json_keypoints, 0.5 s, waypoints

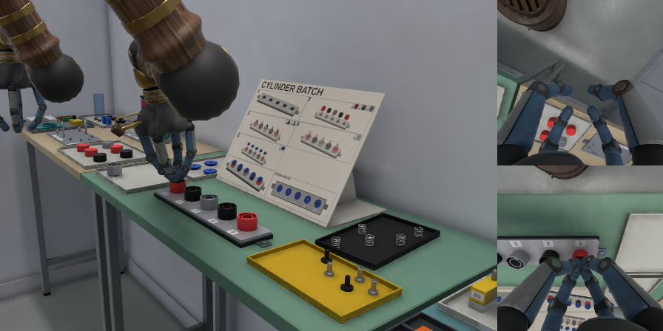R 516 136 62, 20 0 -98, 70 70 15, 0, tips 0 -9 178, 10 0 179, 0 11 178, -10 0 179. L 285 660 124, 0 0 -100, -96 26 0, 47, tips 0 33 179, 33 0 179, 0 -34 179, -34 0 179. Base. Camera 11 -828 371, 58 77 -26, 80 -60 1
{"right": {"points": [491.5, 135.7, 179.3, 508.9, 128.8, 60.4, 523.1, 143.2, 63.4], "thumb": [0.0, -9.2, 178.0], "index": [10.5, 0.3, 178.8], "middle": [-0.1, 10.8, 178.4], "ring": [-9.6, 0.1, 178.8]}, "left": {"points": [285.2, 660.2, 243.5, 252.6, 668.6, 123.5, 317.5, 650.8, 123.5], "thumb": [0.0, 33.3, 178.5], "index": [33.2, -0.1, 178.7], "middle": [0.2, -33.6, 179.0], "ring": [-33.6, 0.5, 178.9]}, "base": [0.0, 0.0, 0.000]}

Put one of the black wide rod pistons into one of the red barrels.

{"right": {"points": [522.5, 136.3, 179.0, 515.5, 129.6, 59.0, 529.7, 143.7, 59.1], "thumb": [0.0, 20.0, 156.1], "index": [-33.4, -0.7, 140.9], "middle": [-0.1, -32.0, 141.5], "ring": [33.2, 0.0, 140.9]}, "left": {"points": [286.0, 659.4, 243.4, 253.0, 667.9, 123.5, 318.2, 651.1, 123.3], "thumb": [0.0, 31.8, 178.5], "index": [32.9, -0.1, 178.6], "middle": [0.2, -33.1, 178.9], "ring": [-33.7, 0.4, 178.9]}, "base": [0.0, 0.1, 0.000]}
